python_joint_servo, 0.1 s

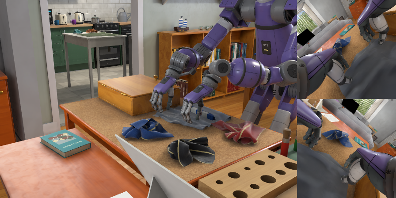R joints 63 10 -38 69 13 -64 28, 633 -64 816, 1 0 -100, 99 11 1, 31, tips 15 24 124, 21 70 126, 4 70 126, -12 70 122. L joints 57 13 -32 79 15 -66 20, 607 88 814, 1 0 -100, -99 17 -1, 31, tips 15 -24 125, 21 -70 125, 4 -70 125, -13 -71 122. Torso joints 454. Base. Camera 1370 905 1239, -53 -79 -30, -83 56 -1
right.servo_j([1.106, 0.166, -0.665, 1.211, 0.235, -1.117, 0.481])
right.gripper.move(0.031)
right.move_thumb(0.015, 0.024, 0.124)
right.move_index(0.021, 0.070, 0.126)
right.move_middle(0.004, 0.070, 0.126)
right.move_ring(-0.012, 0.070, 0.122)
left.servo_j([0.986, 0.219, -0.557, 1.377, 0.257, -1.159, 0.351])
left.gripper.move(0.031)
left.move_thumb(0.015, -0.024, 0.125)
left.move_index(0.021, -0.070, 0.125)
left.move_middle(0.004, -0.070, 0.125)
left.move_ring(-0.013, -0.071, 0.122)
torso.move(0.454)
base.move(0.000, 0.000, 0.000)

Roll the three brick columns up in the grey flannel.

right.servo_j([1.102, 0.161, -0.667, 1.178, 0.231, -1.085, 0.477])
right.gripper.move(0.032)
right.move_thumb(0.015, 0.023, 0.125)
right.move_ring(-0.012, 0.071, 0.122)
left.servo_j([0.976, 0.214, -0.564, 1.361, 0.241, -1.139, 0.354])
left.move_thumb(0.015, -0.023, 0.125)
left.move_index(0.021, -0.070, 0.126)
